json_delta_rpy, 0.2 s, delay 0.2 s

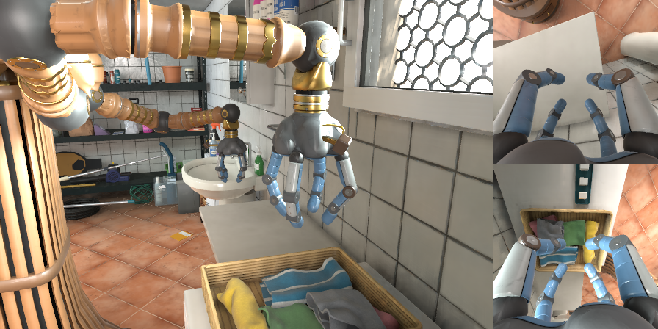R 536 -699 367, -1 0 -100, -68 73 1, 60, tips 0 -40 179, 40 0 179, 0 40 179, -40 0 179. L 647 219 164, 0 0 -100, -42 91 0, 64, tips 0 42 179, 42 0 179, 0 -42 179, -42 0 179. Base. Camera 253 -1242 611, 29 92 -25, 95 -30 -1

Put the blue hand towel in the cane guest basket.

{"done": true}
